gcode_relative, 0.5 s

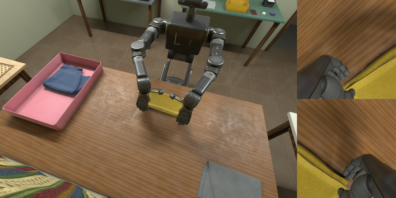R 640 -121 54, -54 3 -84, 84 1 -54, 30, tips 15 24 124, 21 69 125, 4 70 125, -13 70 122, -28 72 109. L 657 108 54, -54 3 -84, -83 10 54, 30, tips 15 -24 124, 21 -70 125, 4 -69 126, -13 -70 122, -27 -72 109. Base. Camera 1145 28 870, -55 -16 -82, -30 95 2

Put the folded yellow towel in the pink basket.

T1 G91 G1 X4.2 Y0.4 Z28.3 A-0.2 B-9.0 C0.1 S30.8
T2 G91 G1 X1.9 Y-0.1 Z28.3 A-0.9 B-9.0 C-0.1 S30.5
